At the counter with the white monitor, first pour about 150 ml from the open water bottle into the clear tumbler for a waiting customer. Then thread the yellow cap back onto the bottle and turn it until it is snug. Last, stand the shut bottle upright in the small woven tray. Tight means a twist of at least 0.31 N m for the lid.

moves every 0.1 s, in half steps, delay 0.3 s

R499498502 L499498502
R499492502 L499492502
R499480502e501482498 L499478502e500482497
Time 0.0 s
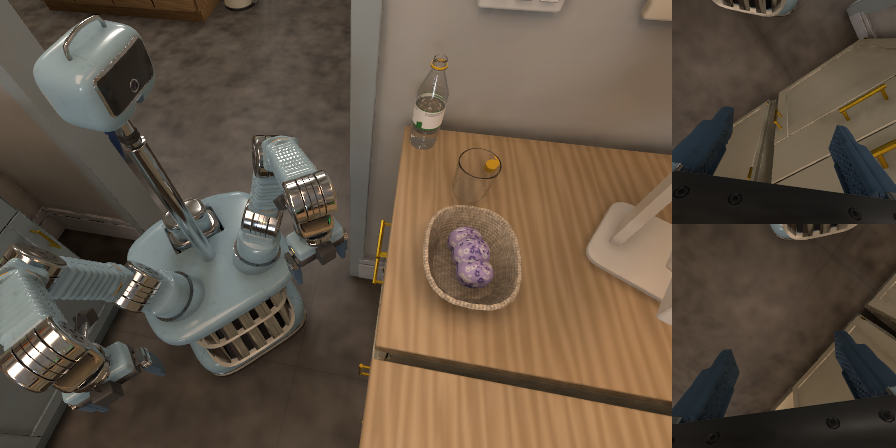C557 R403677280500600500584500555094e348654327 L487670335500600500583500555094e461653399

R500462503e501464498 L499462502e500464500
R499446502e503452500 L499446502e500452497
R499440502e505454497 L499442502e497454492
R500442500e505454497 L500444500e495454493
R499448502e503452497 L500448503e497452497
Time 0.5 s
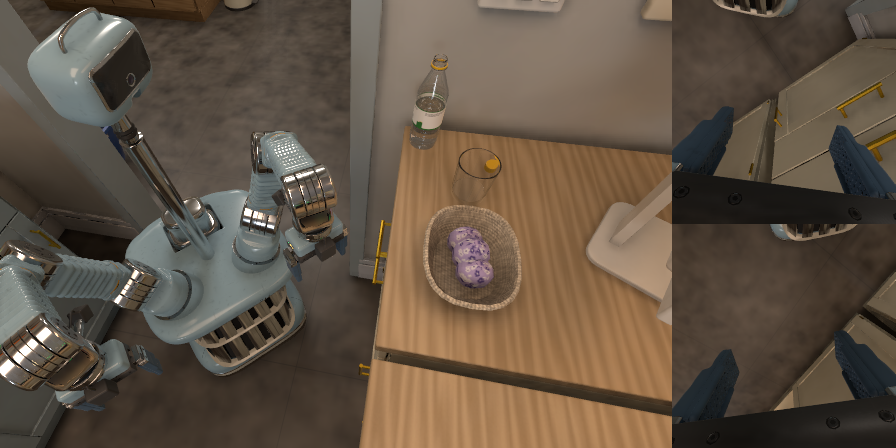C557 R402671280500600500584500555094e349648327 L487664336500600500583500555094e461647398

R499452502e500454500 L500450503e500454500
R499458502e496454502 L499456502e505454504
R499472502e495462503 L499472502e506462508
L499488502
hold
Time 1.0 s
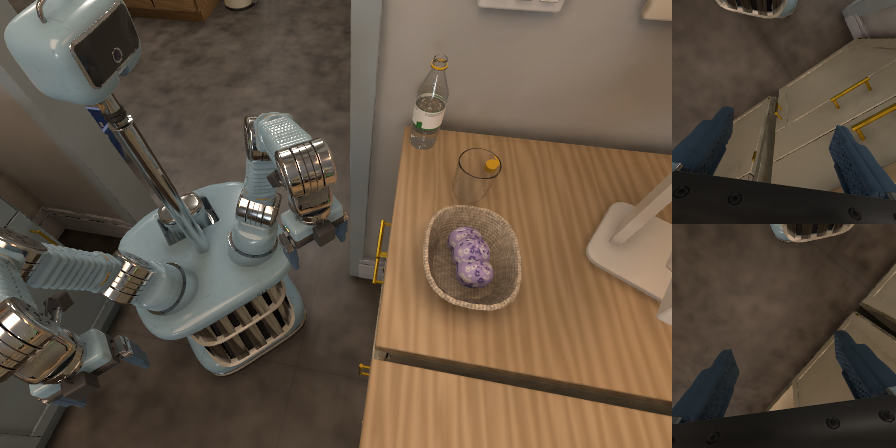C557 R403658280500600500583500555094e349636326 L487651335500600500584500555094e460635398

hold
hold
hold
L503494497490496502500
L505492491478492507500
L507486485458486514500
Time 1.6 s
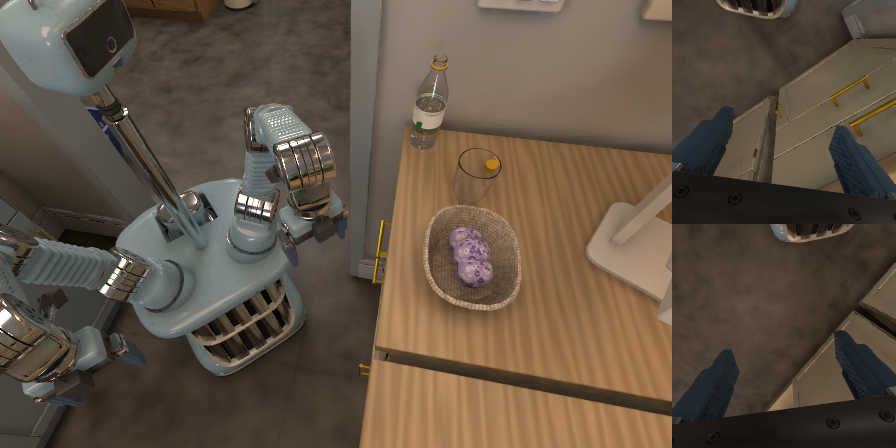C557 R402657280500600500583500555094e348634327 L487650335500600500583500555094e461633399

R502496501 L511478478443478520500
R509494505500496497500 L514468475432470526500
R518492510498490493500 L517460475427464532500
R535488517496480486500 L520450480426460536500
R551482523496472480500 L523442486426458539500
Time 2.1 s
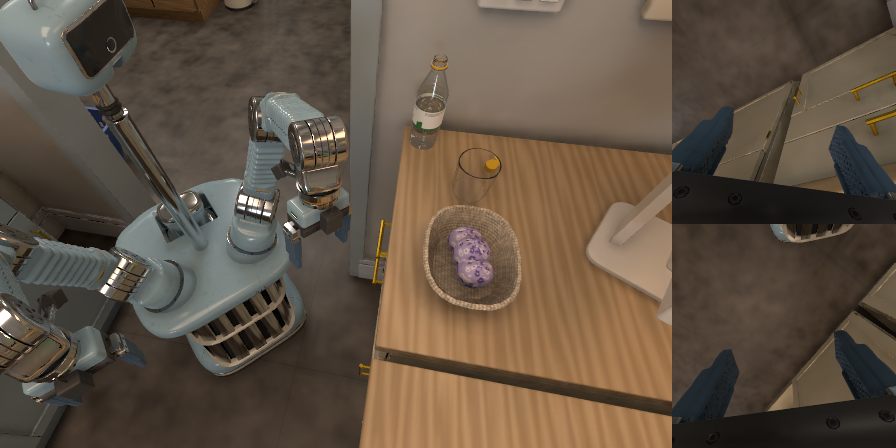C557 R403657280500600500583500555094e348634327 L489648332492595470575525561094e464633413

R566480528494464476500 L528438492428454543500
R572478530494462473500 L533434499430452548500
R575478533492460472500 L539432510430448550500
R573476532492460472500 L544432517431448552500
R572476533494460473500 L550434528433446553500
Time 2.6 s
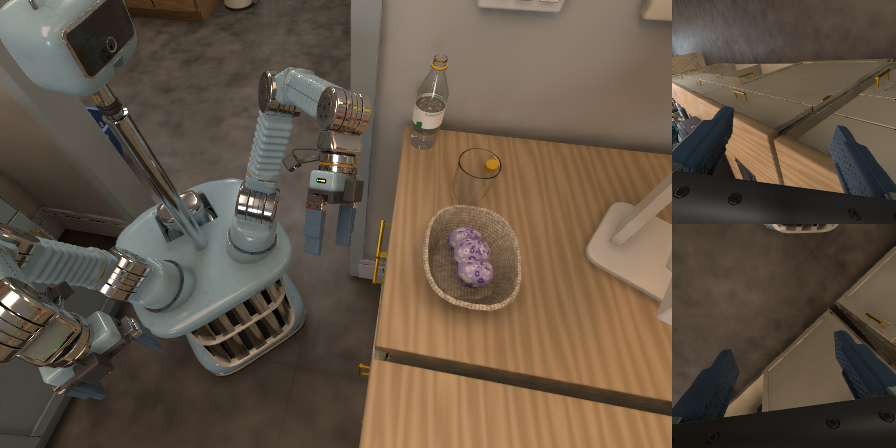C557 R414654285514599499569491572094e349633328 L495636327488556418537579548094e465638440

R572476533495460472500 L554438536434446554494
R572476533495460472500 L557446547436446553500
R572476533494460471500 L561454555436444553495
R573476534494460471500 L563462565439442553500
R571474535494460471500 L560472571440442551500
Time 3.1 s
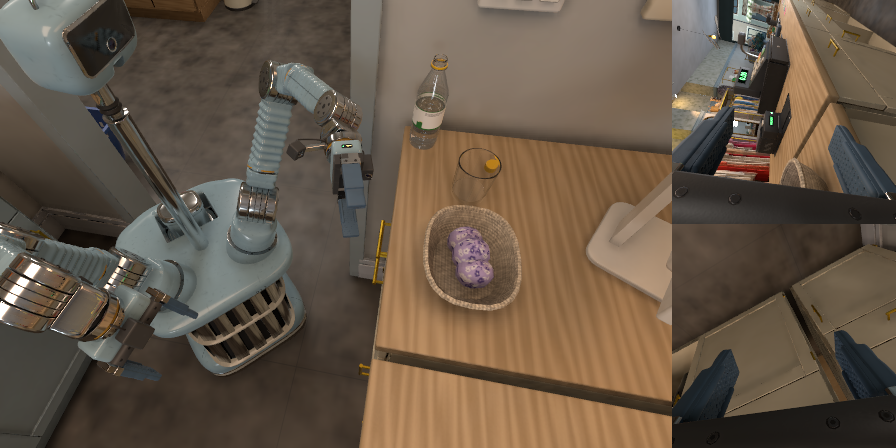C557 R433649293536593503537483591094e352633327 L507621333517503402483599500088e460646458

R571474535492460472500 L559482578440440548500
R569474533494462473500 L556492583442438545500e439476479
R571476535495460472500 L549500590445436542500e447474470
R569474536495460472500 L542510595447434539500
R568474538495460472500 L534520598449430535500
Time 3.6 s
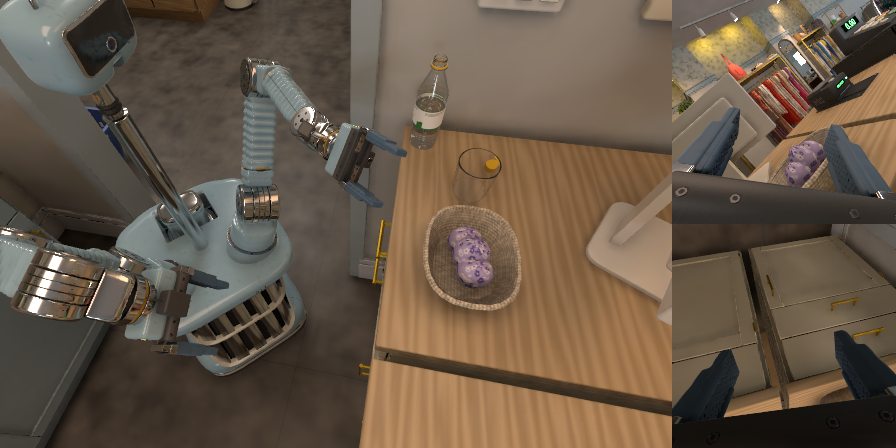C557 R451644301554583514500484599094e358634325 L522614350567474430461568438083e444643460

R568474538495462472500 L526528602451428532500
R565476535494462473500 L514534602455424527500
R559476533495466475500 L503536603459422523500
R546482527496474480500 L491536598463422518500
R528486516496482486500 L485534588470426513500
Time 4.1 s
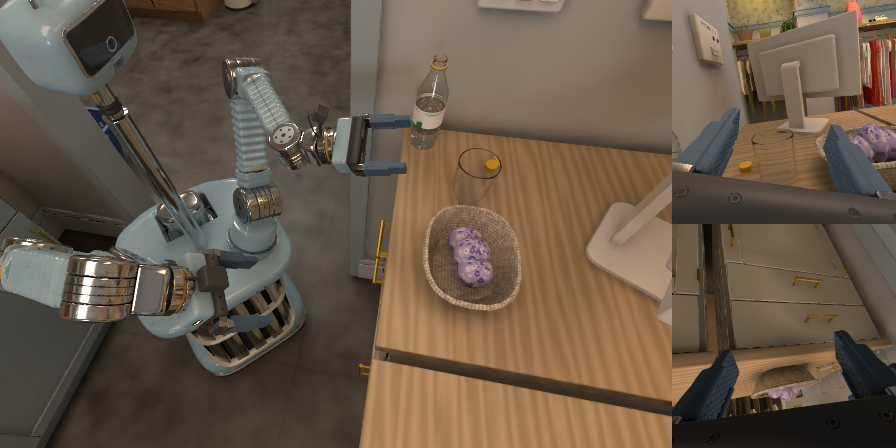C557 R469638310564570531464492593094e369638320 L531619374598482490495523403083e440638450

R512492510 L484526568479442509500
L488516545488460505500
R497496503501500498500 L490504523495478503500
L496498507
hold
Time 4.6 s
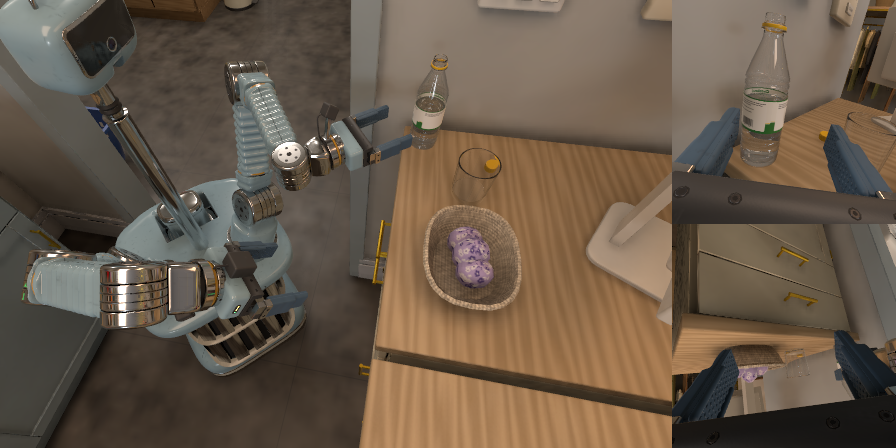C557 R477636315566563540448500585094e376641318 L529628395588498548548501412083e446633440

hold
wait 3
R497494500 L496494502
hold
hold
hold
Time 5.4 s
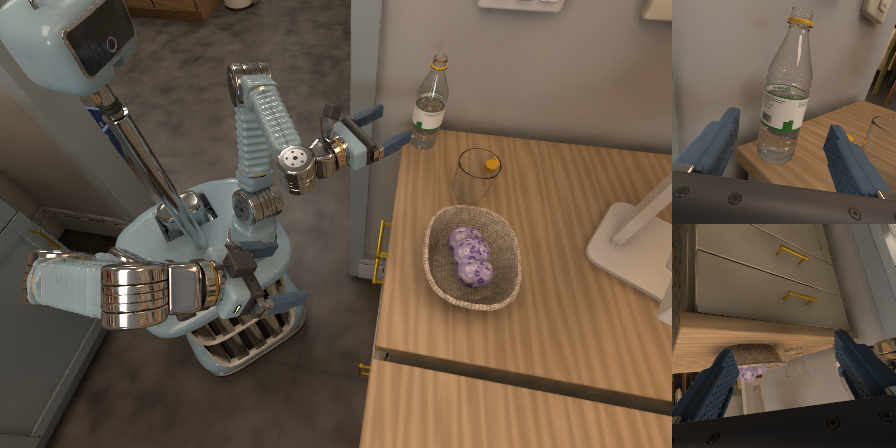C557 R477635315566563541448500585094e376641318 L529629397584500554554500416083e447633438

L508492507
R496496502 L522490514
L545486528
L562484538
L576486547
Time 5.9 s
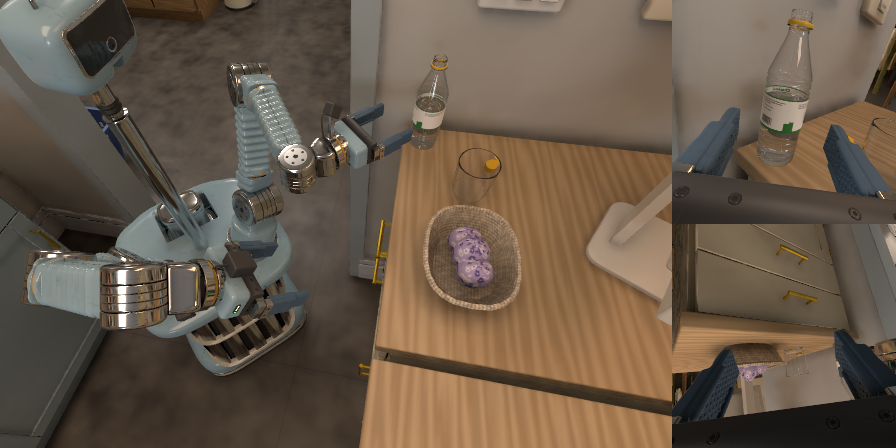C557 R477635315566563541448500585094e376641318 L530628398584500554554500416083e447633439

L580490551
L574494546
L559496538
L539496526
L522496517
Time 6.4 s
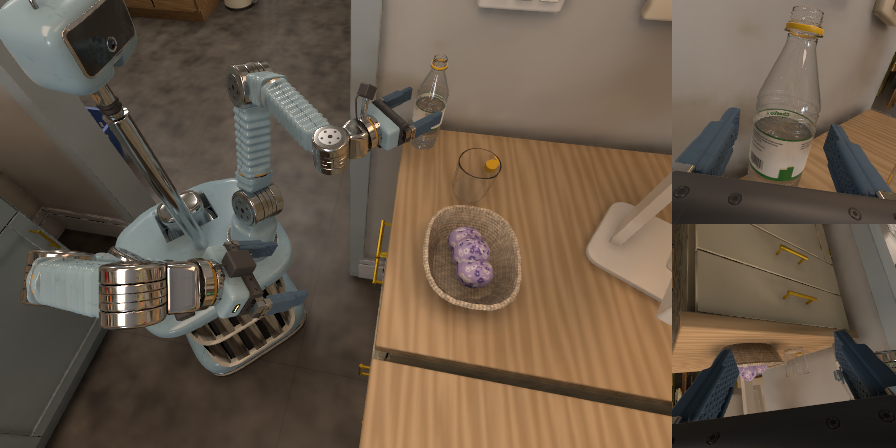C557 R477635315566563541448500585094e376641318 L548626409584500554554500416083e448633438

hold
hold
hold
L497496500498500499477
hold
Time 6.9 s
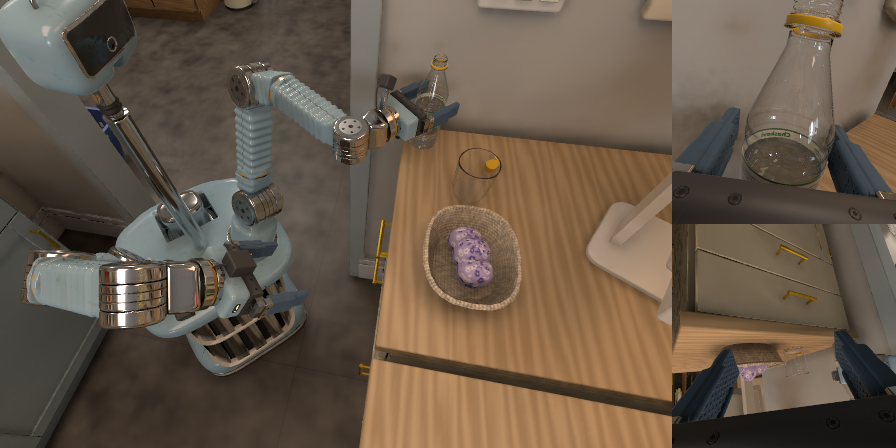C557 R477635315566563541448500585094e376641318 L554626412584500554554500416083e449633438

hold
hold
hold
hold
hold
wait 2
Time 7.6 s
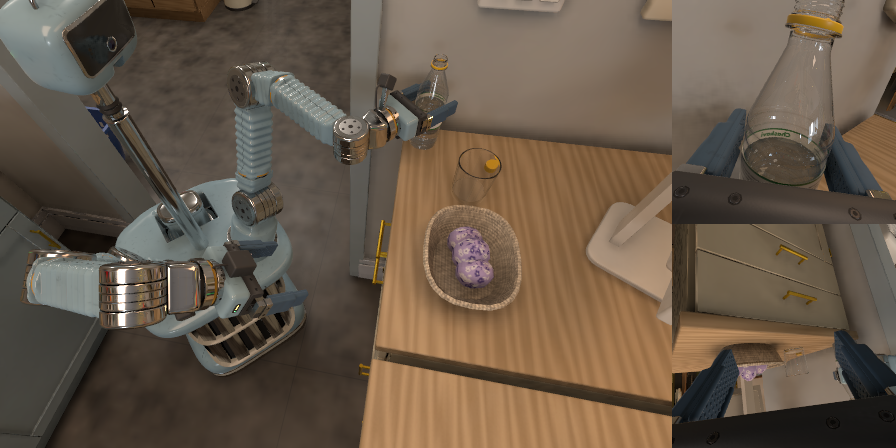C557 R477635315566563541448500585094e376641318 L554626412584500554554500416065e449633438

hold
L498486496502500501497
L501472490503500503500
L503464476512500508500
L505468467524498515500
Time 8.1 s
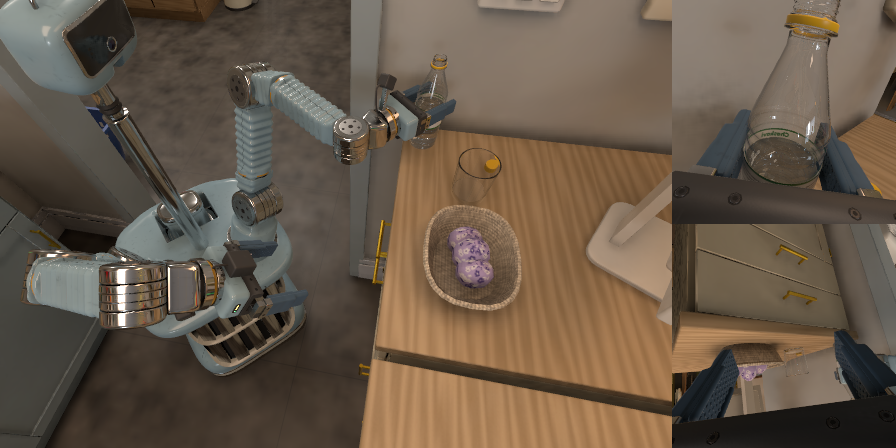C557 R477635315566563541448500585094e376641318 L555625412584500554554500416062e449633438

L506484463540498524500
L506498466553498533500
L503508469561500537500
L504510471562500538500
L504510474561500537500
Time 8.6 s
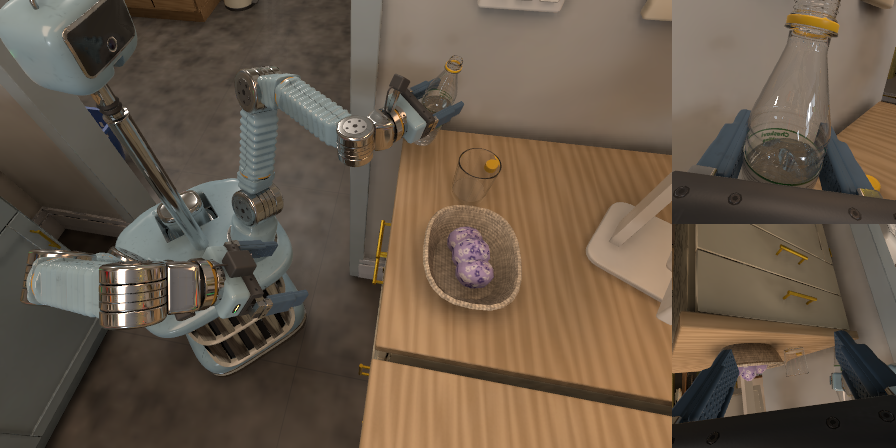C557 R477635315566563541448500585094e376641318 L556621405584501555552530420062e455633432

L503506476556500536500
L502502483545500528500
L499498489528500519500
L498496496513500509500
hold
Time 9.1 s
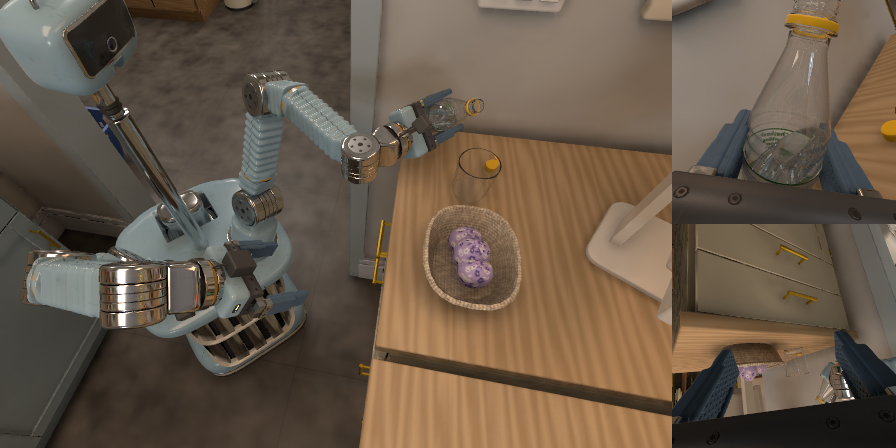C557 R477635315566563541448500585094e376641318 L558624398584500555535577447063e459633428

hold
L497496500502500501500
hold
hold
hold
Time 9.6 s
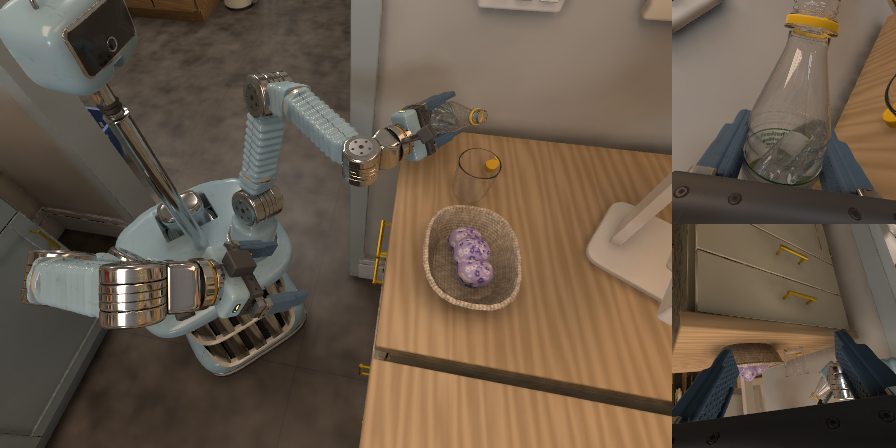C557 R477635315566563541448500585094e376641318 L558624398583500555532582452062e459633428

hold
hold
L496494502
hold
hold
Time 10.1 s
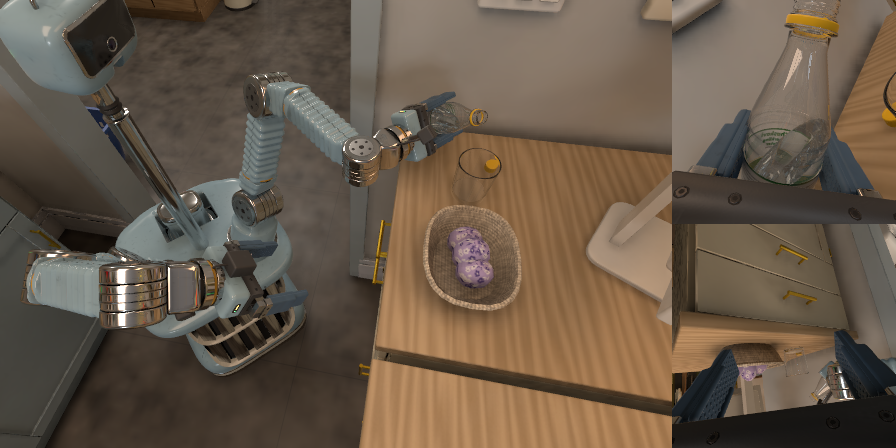C557 R477635315566563541448500585094e376641318 L558624398583500555531582452062e459633428

L496496502
hold
hold
L497496500506500502500
L497496500512500508500
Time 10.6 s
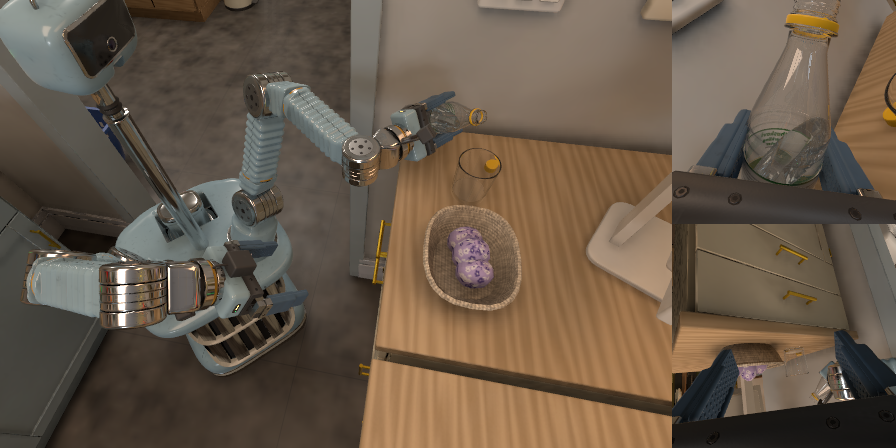C557 R477635315566563541448500585094e376641318 L558624398583500555531582452062e459633428

L497496500522500514500
L497494500531500519500
L497494500538500523500
L497496500539500526500
L497496500534500522500
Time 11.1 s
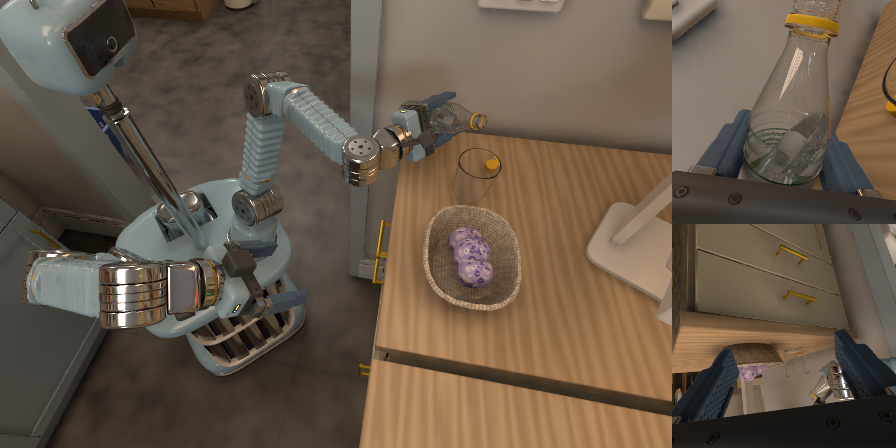C557 R477635315566563541448500585094e376641318 L558624398583500555524590463063e459633428

L497496500525500517500
L497494500518500510500
L497494500510500506500
hold
L496496502503500503500
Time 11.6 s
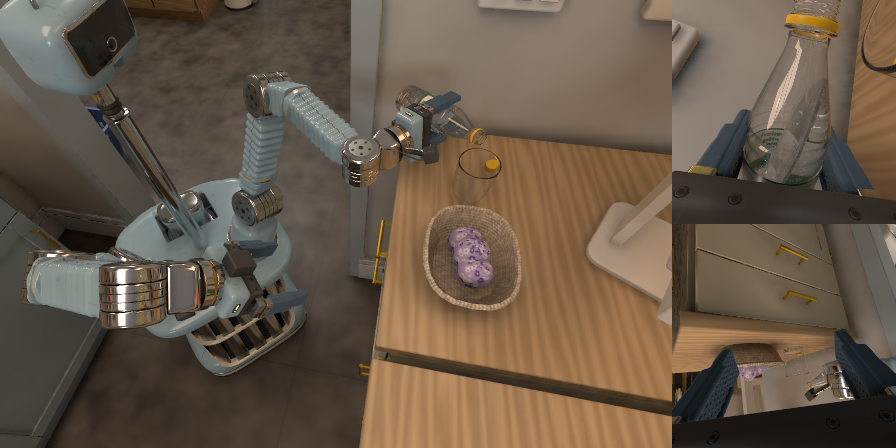C557 R477635315566563541448500585094e376641318 L558624398583500555508599488063e459633428

L496496502505500504500
hold
L497494500506500502500
hold
L497496500506500502500
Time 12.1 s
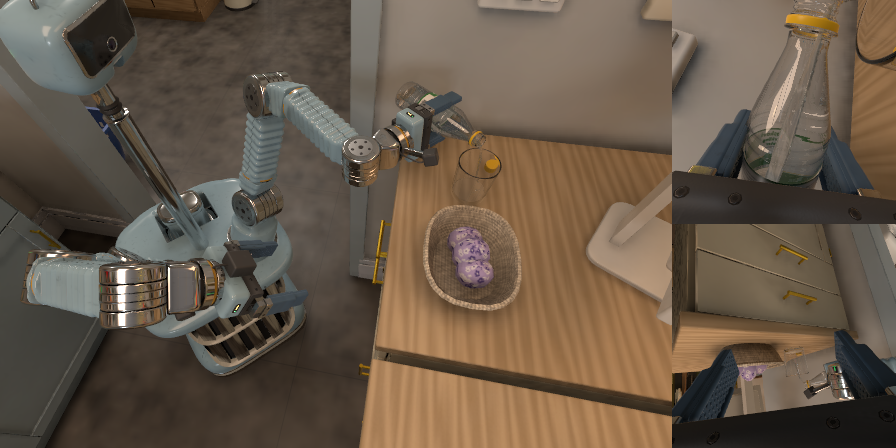C557 R477635315566563541448500585094e376641318 L558624398583500555505599491063e459633428

hold
L497496500505500504500
hold
L497494500505500504500
hold
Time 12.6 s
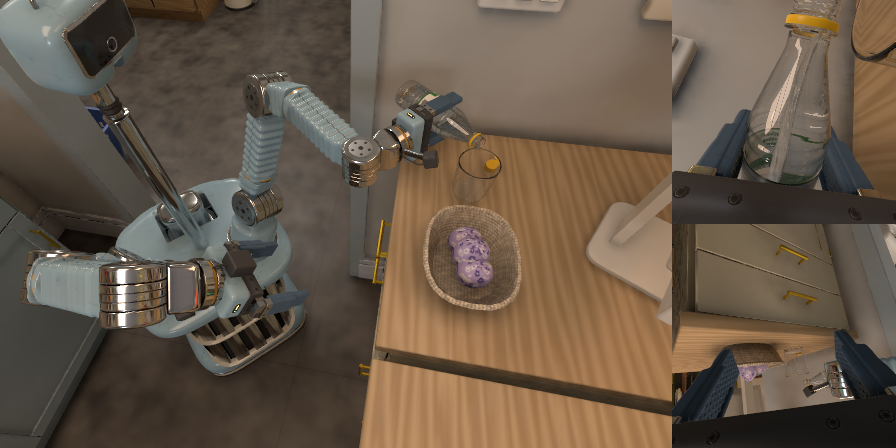C557 R477635315566563541448500585094e376641318 L558624398583500555503600495063e459633428

L496494502506500502500
hold
L496496502506500502500
L497496500
L497496500505500504500
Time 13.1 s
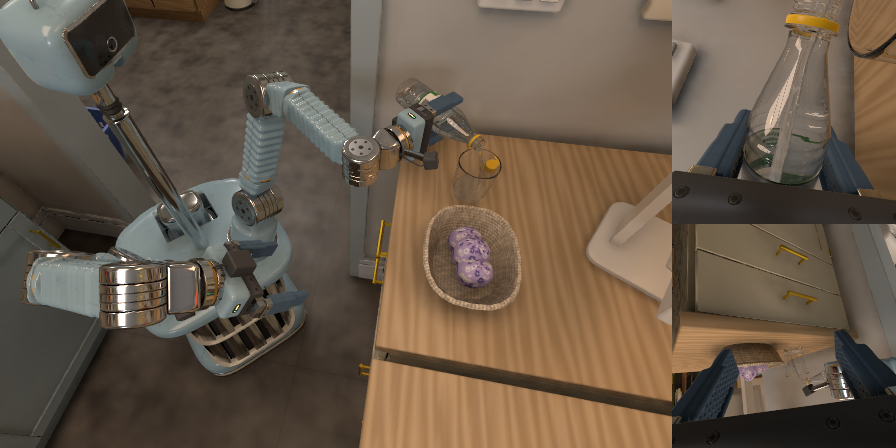C557 R477635315566563541448500585094e376641318 L558624398583500555501600498063e459633428

L497494500503500503500
L497494500503500503500
L497496500504500501500
L497496500506500502500
hold
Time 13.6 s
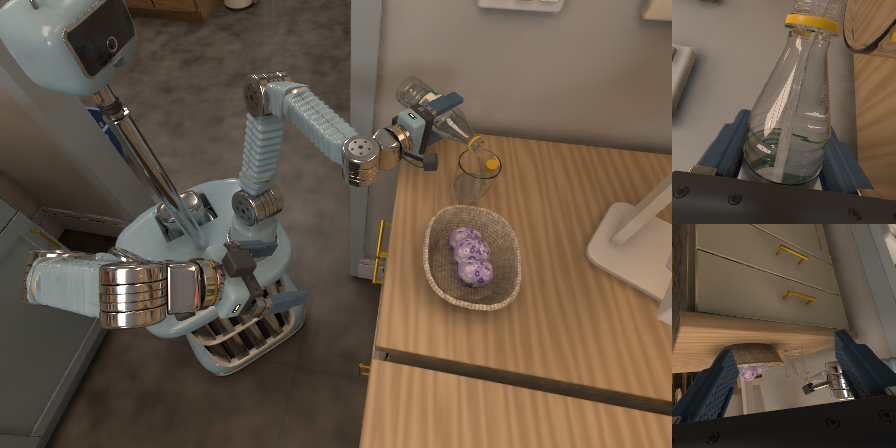C557 R477635315566563541448500585094e376641318 L558624398583500555499600501063e459633428

L497494500503500503500
hold
hold
L496496502
hold
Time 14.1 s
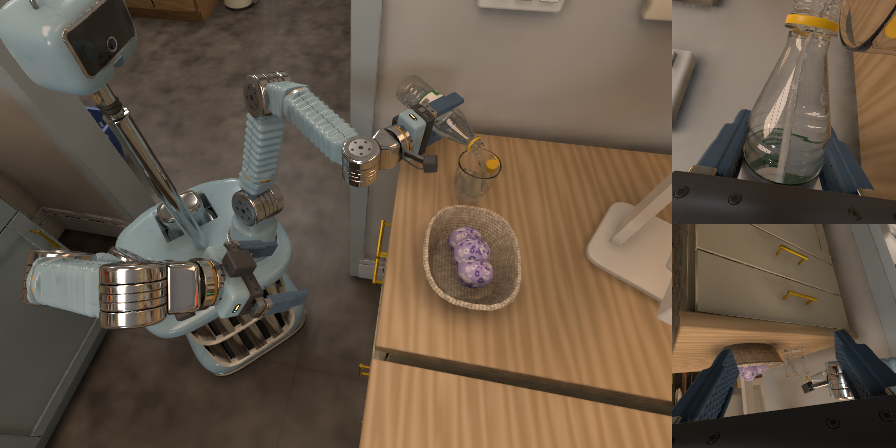C557 R477635315566563541448500585094e376641318 L558624398583500555497600505062e459633428

hold
hold
hold
hold
hold
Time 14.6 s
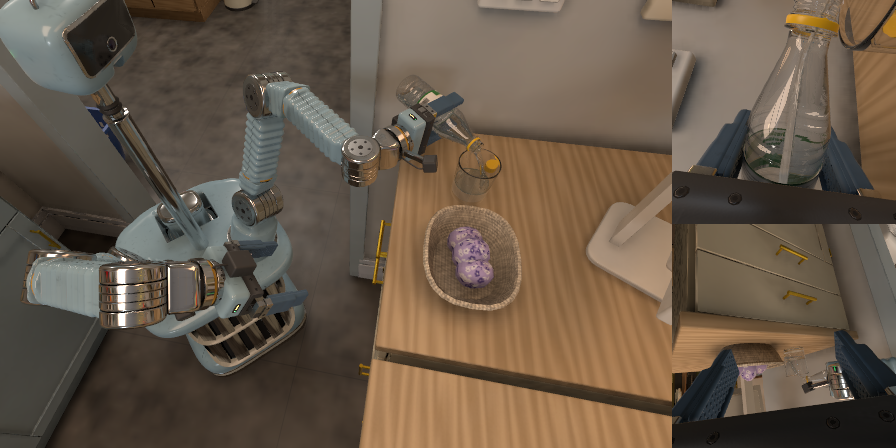C557 R477635315566563541448500585094e376641318 L558624398583500555497600505062e459633428

hold
hold
hold
hold
hold
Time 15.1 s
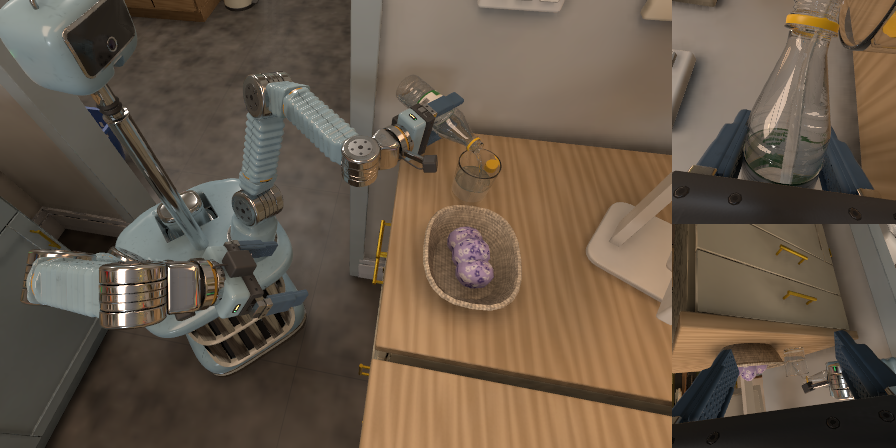C557 R477635315566563541448500585094e376641318 L558624398583500555497600505062e459633428

hold
hold
hold
hold
hold
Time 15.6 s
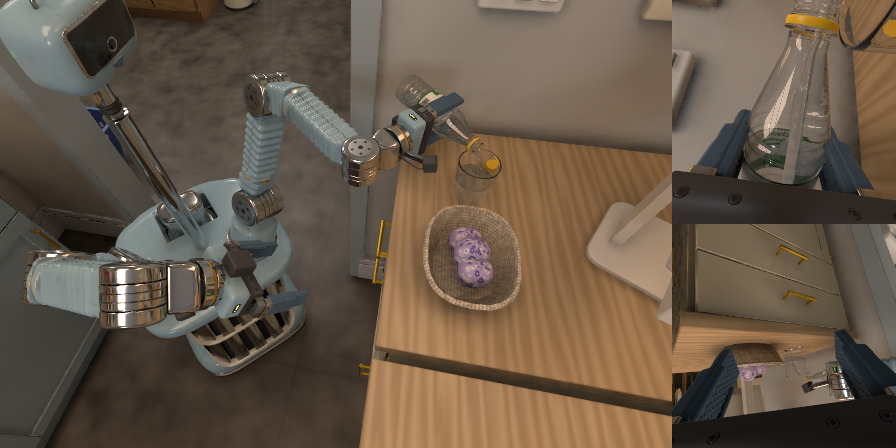C557 R477635315566563541448500585094e376641318 L558624398583500555497600505062e459633428

L497496500498500499500
L497496500490500494500
R497498503500498500500 L497496500476500485500
R494504510503490500500 L496494499457502470500
R489510522507480498500 L491494492439504460500
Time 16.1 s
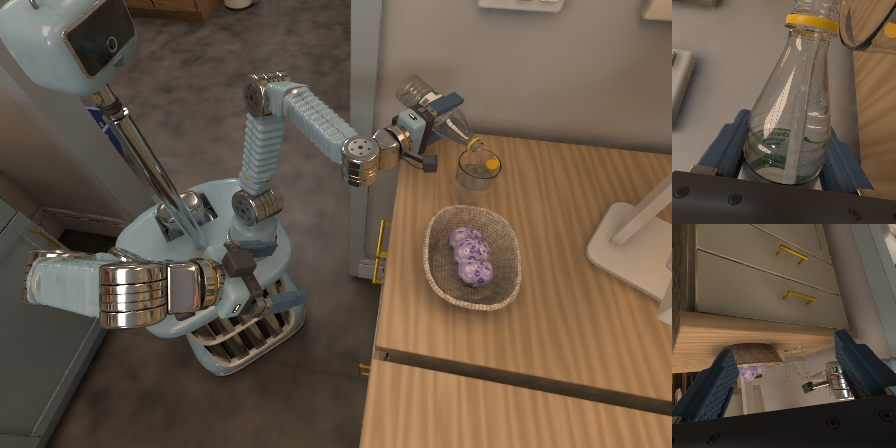C557 R477635315566563541448500585094e376641318 L558624398583500555498600502062e459633428

R475524544517460496500 L471492472432510459500
R462534565529440491500 L451492447434518464500
R453540573541426483500 L428488421440532472500
R447536573550420472500 L414486401447546478500
R446524562561426463500 L404482391452558485500
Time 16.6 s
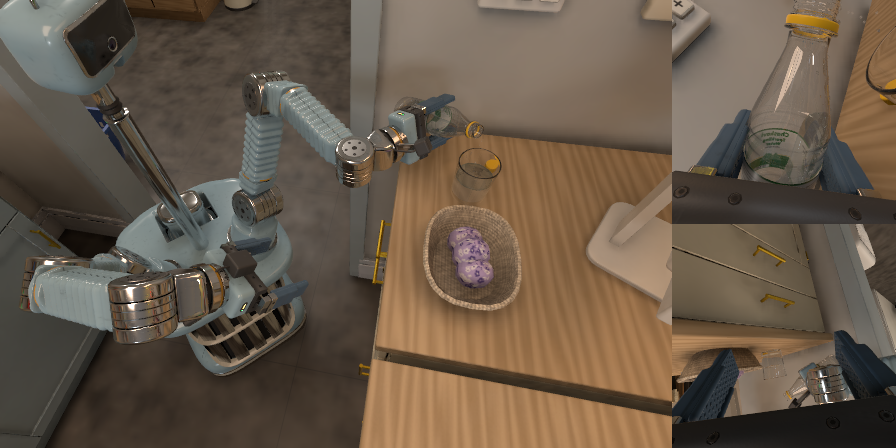C557 R473639323555556562428494569094e375643314 L553624392587501549525586455062e457633429

R447512546569436457496 L401482385453564491500
R452502525576452452500 L401482385453566496500
R461496506583466450493 L400482384455566500500
R471492485589480450500 L397482384455568506500
R478490468591492450500 L394482384457568510500
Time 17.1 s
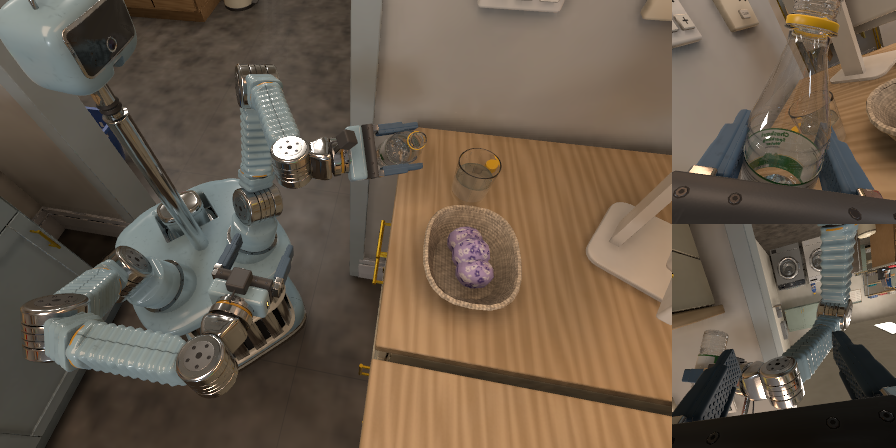C557 R461645336516501599401501516090e374655297 L531621366600501504503555416062e450634439

R485490450593508454500 L393482386457568516500
R491492434594518459500e520610449 L390484383460568518500
R500498418591528468500e521608460 L390484386467568519500
R508504409592534474500 L386484388475568520500
R514512401588540484500 L384484389484568515500
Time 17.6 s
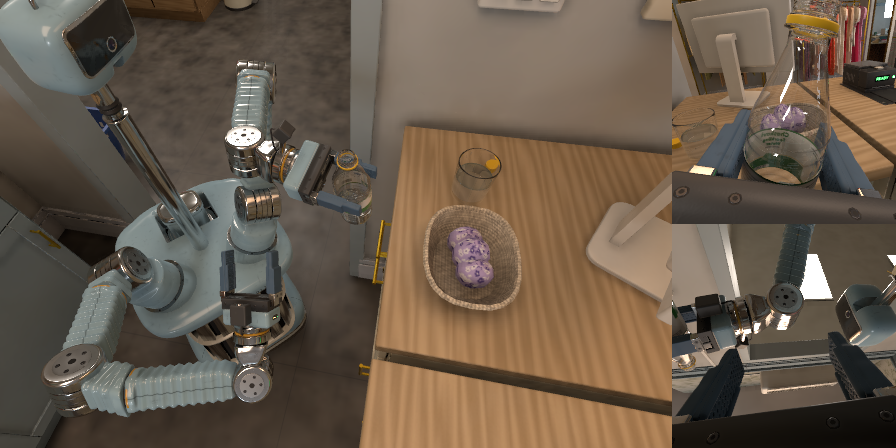C557 R457644327499429571407527525083e378680281 L506617337586501449450518415062e450636444

R516514405580540490500 L386486390492568509500
R513514424561532497500 L386488393496562505500
R509510450541522498500 L389494399499552502500
R504504474520512501500 L406508413500534497500
L427524431500518497500
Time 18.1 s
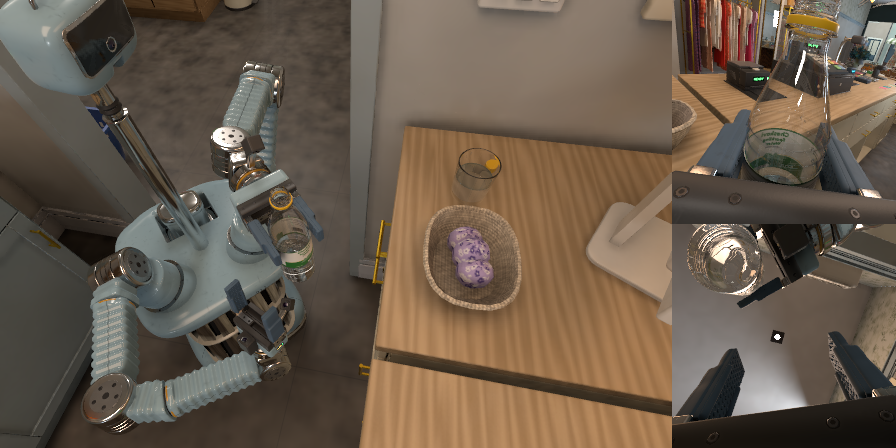C557 R460647305500400509425506566083e384704276 L479615310546501411411499454062e455635439

R499498502500500500500 L453542457
L476556479
L493562496
R499496502 L497558500
L499544502
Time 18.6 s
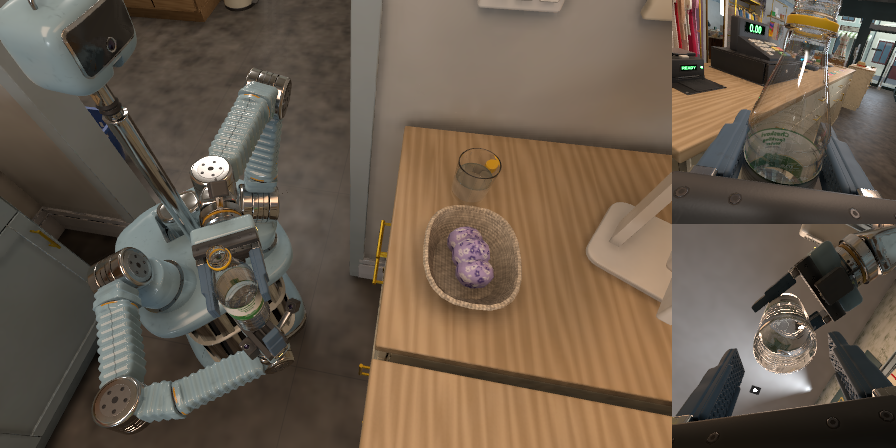C557 R461648302500400500428500570083e385707276 L463623295532500405405500468062e458633428

R499496502500500500493 L499530502
hold
R499496502500500500493 L499502502
hold
R497498500500500500493
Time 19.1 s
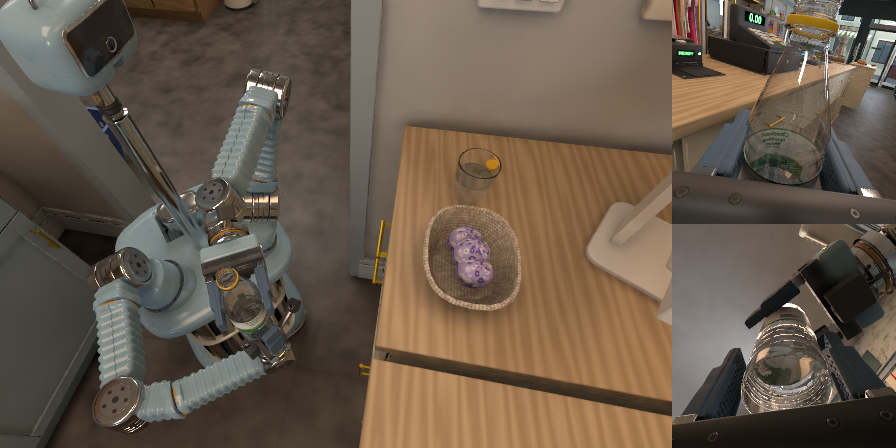C557 R461648302500400500428500570076e385707276 L463633294532500405405500468062e458633429

hold
R499498502500500500493
hold
R499496502500500500493
hold
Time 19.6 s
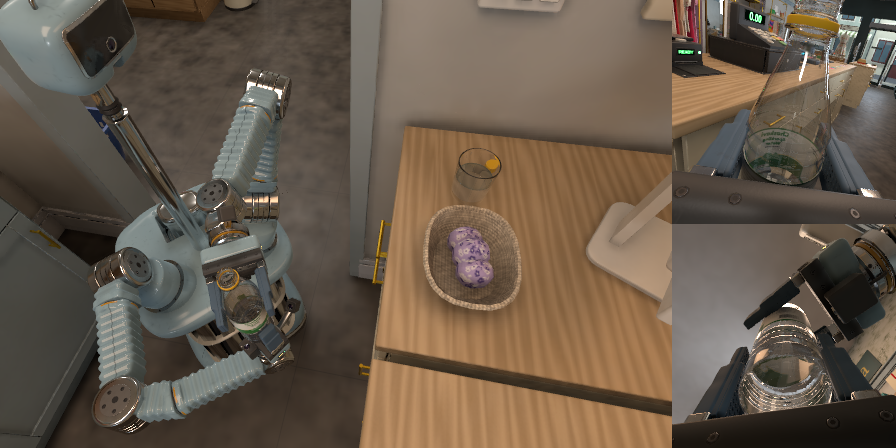C557 R461648302500400500428500570063e385707276 L463633294532500405405500468063e458633429

hold
L499496502500500500505
hold
hold
R499498502 L499498502500500500520
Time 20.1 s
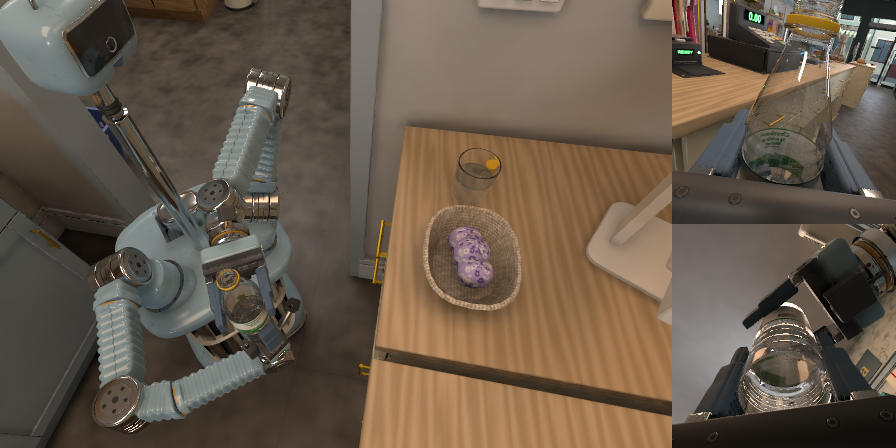C557 R461648302500400500428500569063e385707276 L463633294531500405405500469064e458633429

hold
L499498502
hold
R499496502500500500493
R499496502500500500493 L495496512
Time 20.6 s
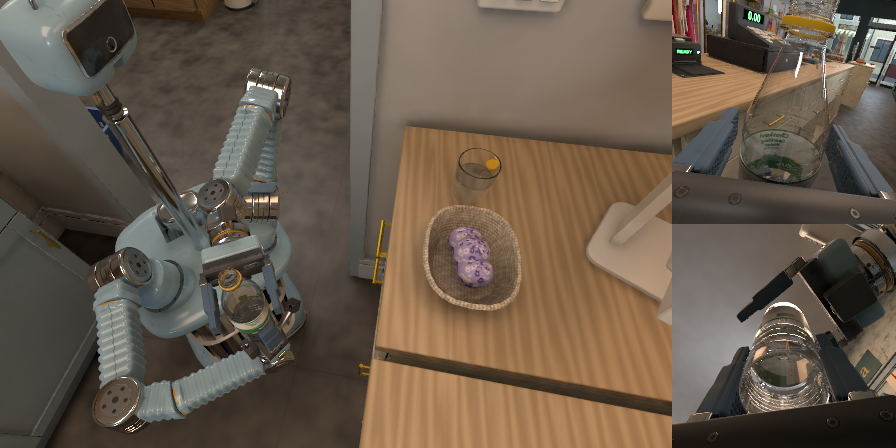C557 R461648302500400500428500570060e385707276 L463633294531500405405500469084e458633429

L490498523
L482496548
L478498571
L485494590496498502500
L503492598490496505500
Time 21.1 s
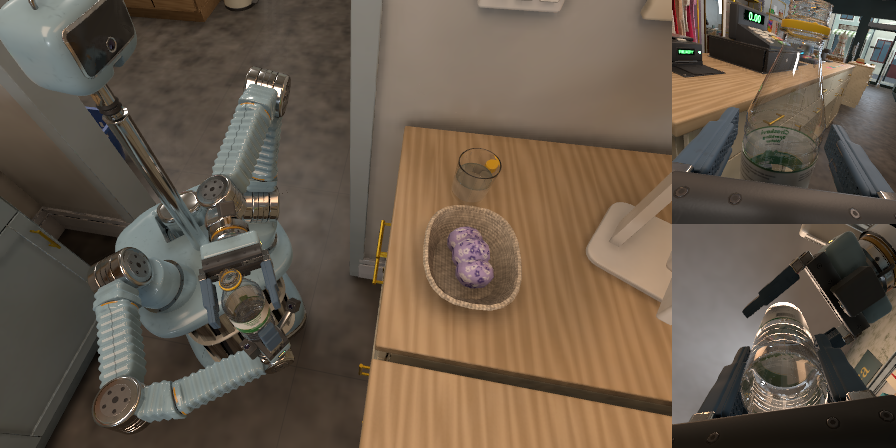C557 R461648302500400500428500570058e385707276 L462634299531500405405500469084e457634434

L535484597482494508500
L565474593479492509500
L588464587481490507500
L602460578485486503500
L615462566490484499500
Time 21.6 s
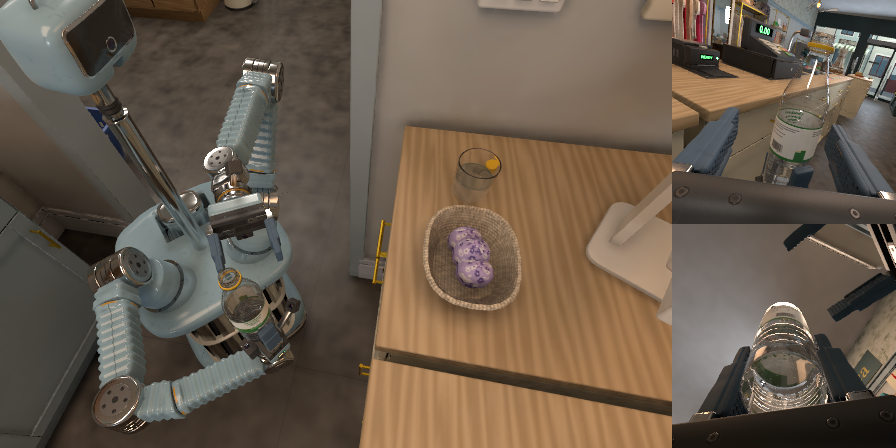C557 R461648302501400500428500570058e385707276 L466631322535492407406492466084e451642456

L621466549495484496500
L629470535503484497500
L633476520508482497500
L614484506511484499500
L585494497511488502500
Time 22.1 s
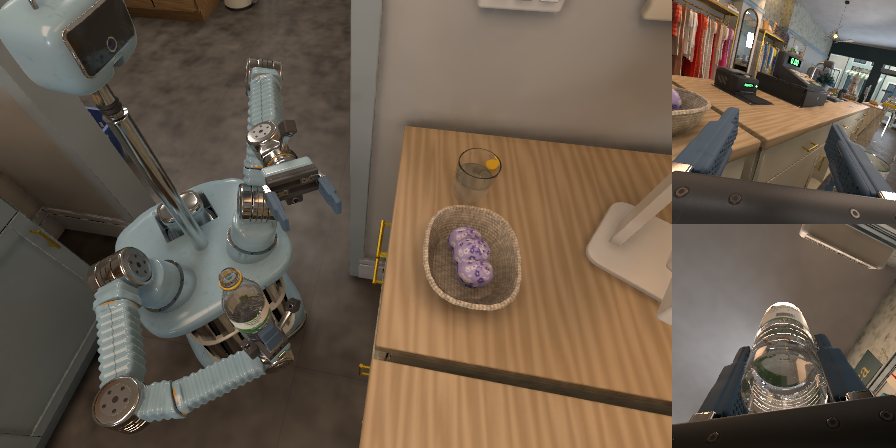C557 R461648302501400500428500570058e385707276 L495623337545485412411490456084e449647464

L561496494511490502500
L553496493511492502500
L555494492511492502500
L558498492513492503500
L559502490515492507500
